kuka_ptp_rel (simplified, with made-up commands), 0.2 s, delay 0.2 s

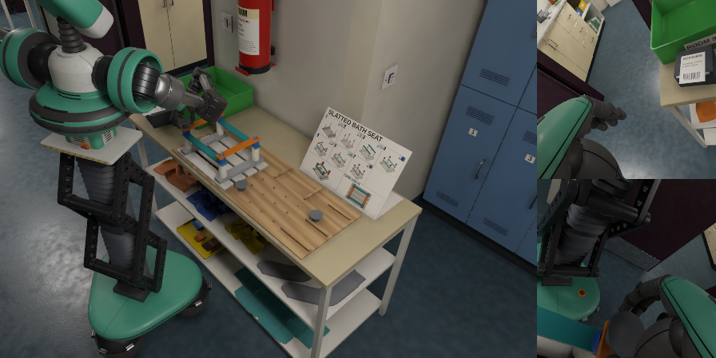R joints 47 28 -60 74 89 -95 -104, 400 -102 175, 0 0 -100, -79 62 0, 47, tips 15 16 124, 23 78 125, 7 78 125, -10 40 66, -21 40 59. L joints 28 121 -54 138 58 -27 54, 329 378 331, 0 0 -100, -100 -1 0, 96, tips 15 12 123, 21 -106 124, 4 -106 125, -13 -107 122, -28 -104 102. Torso joints 420. Base. Camera -978 -984 1220, 72 26 -65, 35 -94 2

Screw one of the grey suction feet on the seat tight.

R: PTP_REL {A1 -0.04, A2 0.07, A3 0.01, A4 0.15, A5 0.00, A6 0.02, A7 0.06}
R: GRIP(36.3)
R: SET_thumb({thumb_x 0.0, thumb_y -7.2, thumb_z -0.7})
R: SET_index({index_x 0.0, index_y 8.1, index_z 0.1})
R: SET_middle({middle_x 0.0, middle_y 7.6, middle_z 0.1})
L: PTP_REL {A1 0.06, A2 0.10, A3 -0.09, A4 0.08, A5 -0.06, A6 0.06, A7 0.05}
